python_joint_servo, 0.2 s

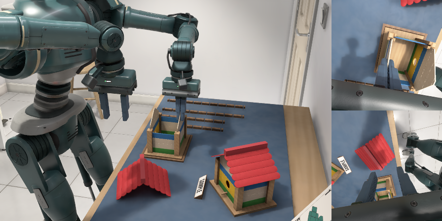R joints 131 56 -125 126 -69 74 -39, 354 -207 1083, -2 9 -100, -99 -17 0, 40. L joints 79 27 -86 102 -99 86 -6, 432 49 972, 1 -8 -100, -99 -16 0, 1. Torso joints 457. Base. Camera 813 -946 1513, -36 82 -44, 92 39 -1
right.servo_j([2.282, 0.977, -2.177, 2.200, -1.196, 1.291, -0.685])
right.gripper.move(0.040)
left.servo_j([1.379, 0.466, -1.507, 1.775, -1.735, 1.499, -0.106])
left.gripper.move(0.001)
torso.move(0.457)
base.move(0.000, 0.000, 0.000)

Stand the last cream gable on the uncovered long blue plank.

left.servo_j([1.376, 0.471, -1.506, 1.780, -1.737, 1.495, -0.106])
left.gripper.move(0.000)
